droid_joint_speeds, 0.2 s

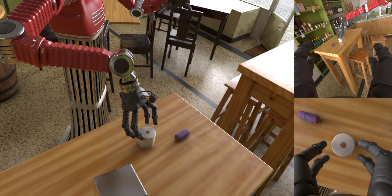R joints -33 81 29 102 -114 67 -52, 436 -628 1166, 38 -19 -91, -45 -89 0, 67, tips 18 -42 147, 18 41 147, -18 41 147, -18 -41 147. L joints 40 24 -17 88 118 -87 13, 494 78 1351, -19 -98 -7, -93 21 -32, 126, tips 18 74 147, 18 -74 147, -18 -74 147, -18 74 147. Torso joints 684. Camera 455 -1138 1723, -3 77 -64, 99 12 9

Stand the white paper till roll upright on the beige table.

[-0.01, 0.38, -0.60, -0.26, 0.15, -0.65, 0.18, 0.43, 0.000, -0.046, 0.010, 0.000, 0.075, 0.010, 0.000, 0.075, 0.010, 0.000, -0.075, 0.010, 0.00, 0.00, 0.00, 0.01, 0.00, 0.00, 0.00, 0.00, 0.000, 0.000, 0.000, 0.000, 0.000, 0.000, 0.000, 0.000, 0.000, 0.000, 0.000, 0.000, 0.000]
